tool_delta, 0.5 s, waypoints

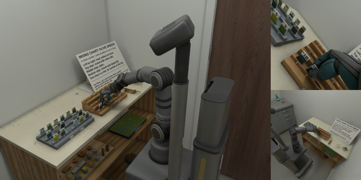R -204 681 1150, -13 99 9, -90 -15 40, 1, tips 14 32 104, 18 47 105, 4 45 106. Base. Camera 1535, -1 46 89, 100 3 0

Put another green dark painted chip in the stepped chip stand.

R500500500500500500515t499493500i500506500m499509499 B500500500
